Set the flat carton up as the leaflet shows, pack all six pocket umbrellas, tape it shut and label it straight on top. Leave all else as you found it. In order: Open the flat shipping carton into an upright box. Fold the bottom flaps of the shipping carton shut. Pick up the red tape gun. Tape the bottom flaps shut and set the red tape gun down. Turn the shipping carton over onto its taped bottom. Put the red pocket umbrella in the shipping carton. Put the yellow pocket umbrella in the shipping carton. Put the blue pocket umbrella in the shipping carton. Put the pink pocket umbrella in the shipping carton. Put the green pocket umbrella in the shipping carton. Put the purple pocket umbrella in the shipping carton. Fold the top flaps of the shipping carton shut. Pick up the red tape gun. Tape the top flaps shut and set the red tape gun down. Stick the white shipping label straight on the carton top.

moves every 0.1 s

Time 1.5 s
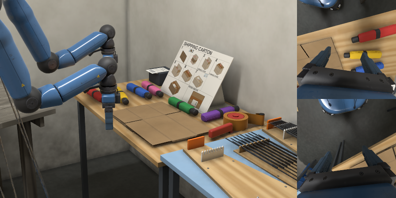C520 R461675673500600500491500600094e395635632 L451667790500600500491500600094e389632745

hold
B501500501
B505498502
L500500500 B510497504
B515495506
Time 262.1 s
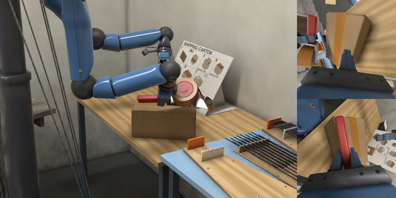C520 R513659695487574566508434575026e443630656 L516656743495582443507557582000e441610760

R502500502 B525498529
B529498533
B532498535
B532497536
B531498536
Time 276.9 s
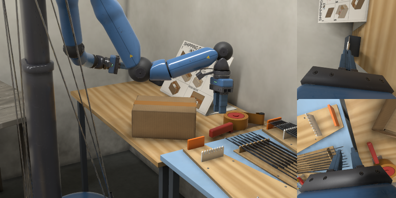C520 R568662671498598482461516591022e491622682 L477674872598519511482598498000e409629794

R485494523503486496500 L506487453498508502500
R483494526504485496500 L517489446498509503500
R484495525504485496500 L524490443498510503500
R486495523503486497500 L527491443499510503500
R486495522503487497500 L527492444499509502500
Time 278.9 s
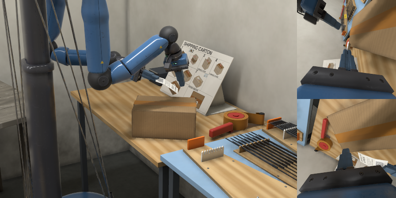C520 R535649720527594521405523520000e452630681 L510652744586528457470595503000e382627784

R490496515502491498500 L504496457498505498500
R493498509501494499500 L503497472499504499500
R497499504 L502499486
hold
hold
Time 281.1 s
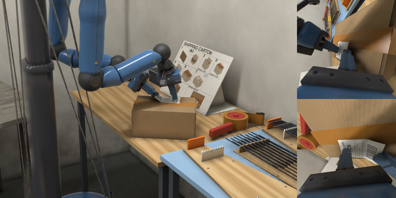C520 R529669729527593526404525511000e444630677 L509667731574550455447584506000e391629785

R499506500
hold
R499502500
hold
L498499500
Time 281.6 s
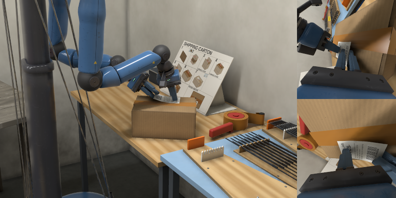C520 R529669729527593526404525511000e444630676 L508667731574550455447584506012e391629785

L494499501
L488498502
L483497502
L479493505
R499501500500500500528 L476487510500500500540
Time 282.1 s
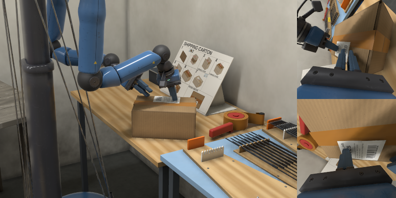C520 R529669729527593526404525511000e444630676 L501665732574550455447584506012e384627789

R499498500501500501500 L476480517500500500540
R497494501502500503500 L478474525500500500540
R495492501504500508500 L483471534500500500540
R493492501506500513500 L488470538500500500537
R492497501507499515500 L492474534
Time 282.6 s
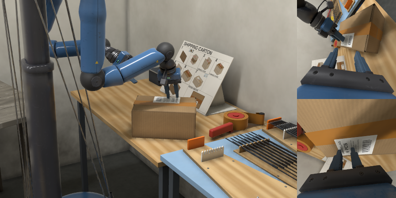C520 R526666730514594533401510512028e446630678 L489649750574550455446584506059e367621784

R493503500506499513500 L495480527
R496505500504499508500 L498488516
R497504501 L500495507
R493500501 L500498503
R487496501
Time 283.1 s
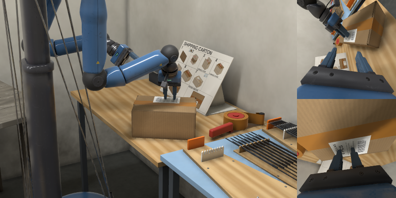C520 R522668730504593537401500511028e448630680 L488644756574550455446584506060e365620776

R482497502
R479500503
R484502502
R491503501
R496496500
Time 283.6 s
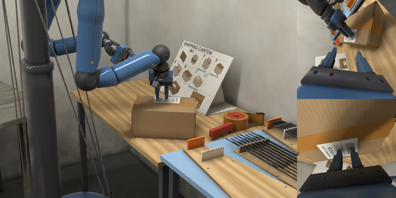C520 R514668731504593537401500511028e441629676 L488644756574550455446584506060e365620776

R499486500500500500532
R500474500
R500463500
R500456500501501499500
R501456501502501497500
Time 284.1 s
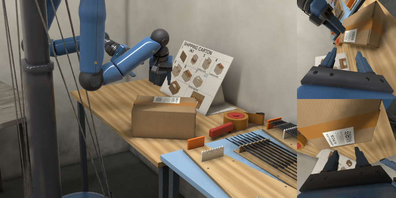C520 R514649731506592538401502512058e445630678 L488644756574550455446584506060e365620776

R502466501503501496500
R502477501504502496500
R501489501 L500500500
R500497500
hold
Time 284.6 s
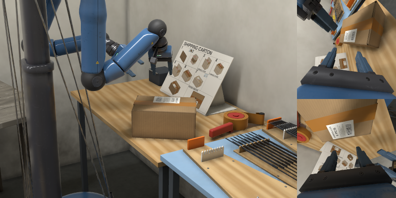C520 R515641731511590542401506514060e447630679 L488645756574550455446584506060e365620776

hold
hold
hold
hold
hold
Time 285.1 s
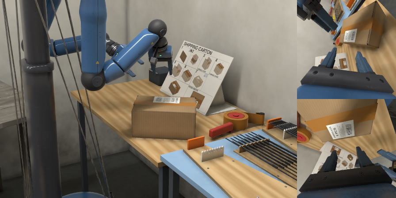C520 R515641731511590542401506514060e447630679 L488645756574550455446584506060e365620776

hold
hold
hold
hold
hold
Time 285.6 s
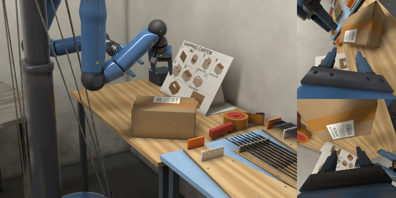C520 R515641731511590542401506514060e447630679 L488645756574550455446584506060e365620776

done
